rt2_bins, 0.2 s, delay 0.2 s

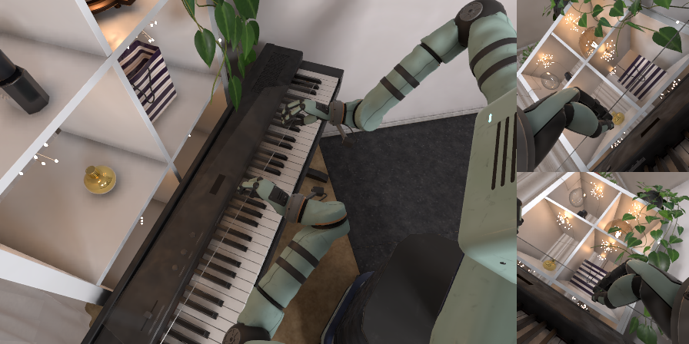R 609 -192 809, 64 52 -56, 57 15 81, 0, tips 12 33 104, 18 43 106, 3 44 105. L 574 33 808, 77 21 -61, -60 -10 -79, 0, tips 13 -33 104, 18 -44 105, 5 -44 105. Camera 328 261 1450, 34 -38 -86, -81 -59 -5

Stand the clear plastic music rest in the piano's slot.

0 136 142 131 127 134 132 254 128 128 128 128 128 128 128 128 128 132 141 131 127 134 131 255 128 128 128 128 128 128 128 128 128
